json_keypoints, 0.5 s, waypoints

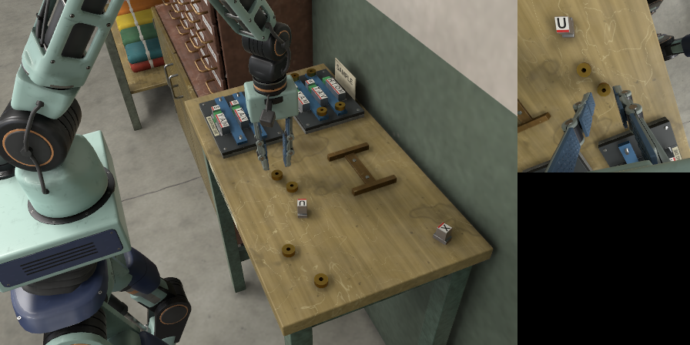R 428 58 920, -1 1 -100, -99 17 1, 35. Base. Camera 182 -706 1622, 19 71 -68, 94 -34 -9
{"arm": {"points": [428.7, 56.7, 1040.0, 454.5, 52.9, 919.7, 400.7, 62.3, 920.3]}, "base": [0.0, 0.0, 0.000]}

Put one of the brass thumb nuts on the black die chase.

{"arm": {"points": [428.2, 56.4, 1020.7, 454.2, 58.1, 900.4, 399.6, 55.8, 901.0]}, "base": [-0.2, 0.1, 0.000]}
